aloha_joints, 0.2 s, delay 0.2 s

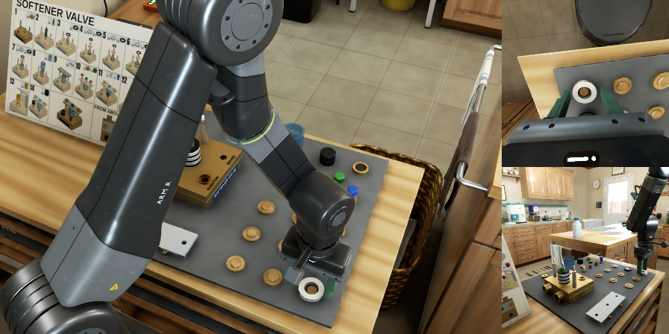R joints 27 44 107 0 28 -27, 380 -235 867, 0 0 -100, 0 100 0, 58. Torso joints 508. Base. Camera -120 -365 1677, 63 32 -71, 44 -90 -1
[0.470, 0.772, 1.875, 0.003, 0.496, -0.473, 0.53, 0.508, 0.000, 0.000, 0.000]

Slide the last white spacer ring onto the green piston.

[0.470, 0.789, 1.875, 0.003, 0.479, -0.473, 0.53, 0.508, 0.000, 0.000, 0.000]
